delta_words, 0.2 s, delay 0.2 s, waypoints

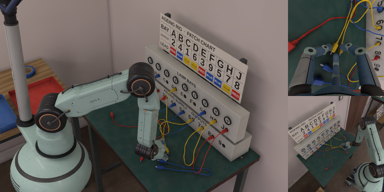R 79 1305 1203, 30 72 63, 94 -35 -5, 25, tips 0 -20 147, 17 10 146, -18 10 147. Base. Camera 2090, 0 63 78, 100 0 0

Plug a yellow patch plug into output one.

R right 2 down 10 away 5 tipaway 0 close 7t500505500i496497500m504497500 B500500500
